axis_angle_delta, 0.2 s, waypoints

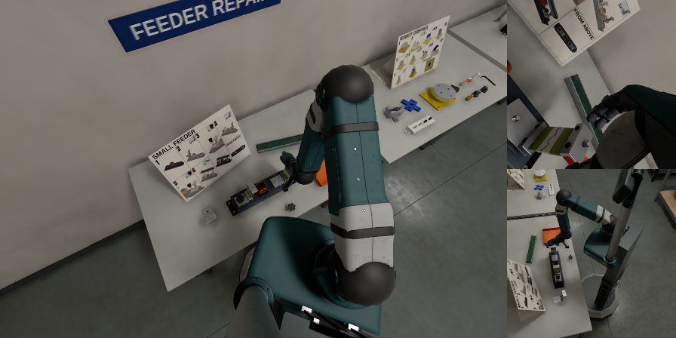R 448 170 1006, 24 -22 -94, 67 74 0, 64, tips 15 7 124, 21 85 125, 4 86 125. Base. Head 19 65. Camera -2 193 1866, 41 14 -90, 32 -95 0

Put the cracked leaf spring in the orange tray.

position: 0.0 -0.1 -1.0; rotation: 0.85 0.02 0.53 0.1; gripper: 5.5; thumb: 0.0 0.4 0.0; index: 0.0 -0.6 0.0; middle: 0.0 -0.5 0.0
base: 0.0 0.0 0.0
